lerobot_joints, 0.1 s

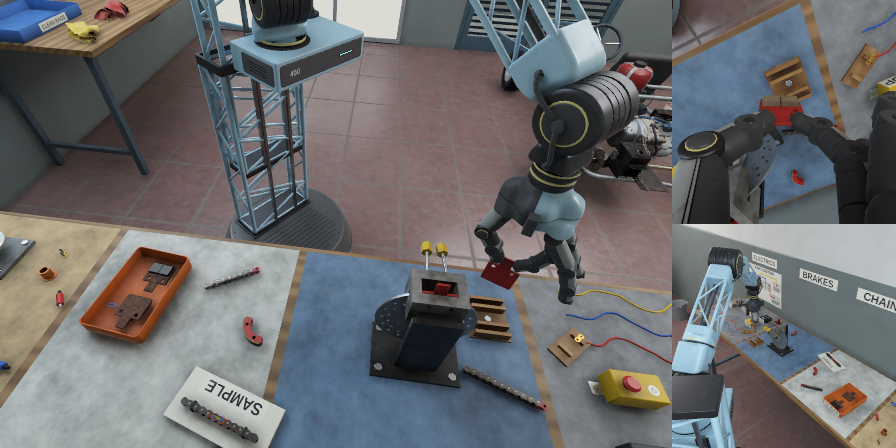R joints 16 50 4 75 0 51 -24, 876 -176 197, 9 4 -100, 98 18 9, 14, tips 0 -21 175, 30 103 173, 0 16 178, -30 95 176. Torso joints 588. Camera 891 -667 676, -45 51 -74, 72 69 3
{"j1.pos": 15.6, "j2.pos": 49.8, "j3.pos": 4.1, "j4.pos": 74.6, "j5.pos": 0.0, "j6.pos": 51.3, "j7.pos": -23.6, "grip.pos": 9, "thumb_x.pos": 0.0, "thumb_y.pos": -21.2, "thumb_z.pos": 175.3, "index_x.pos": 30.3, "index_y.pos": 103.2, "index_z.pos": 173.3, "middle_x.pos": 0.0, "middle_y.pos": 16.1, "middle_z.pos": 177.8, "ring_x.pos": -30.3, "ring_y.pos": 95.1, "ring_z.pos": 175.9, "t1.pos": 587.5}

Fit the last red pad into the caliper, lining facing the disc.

{"j1.pos": 13.4, "j2.pos": 47.0, "j3.pos": -2.0, "j4.pos": 75.3, "j5.pos": 4.7, "j6.pos": 53.1, "j7.pos": -4.4, "grip.pos": 0, "thumb_x.pos": 0.0, "thumb_y.pos": -6.7, "thumb_z.pos": 169.7, "index_x.pos": 30.3, "index_y.pos": 108.5, "index_z.pos": 169.3, "middle_x.pos": 0.0, "middle_y.pos": -6.6, "middle_z.pos": 167.9, "ring_x.pos": -30.3, "ring_y.pos": 94.6, "ring_z.pos": 176.1, "t1.pos": 587.5}
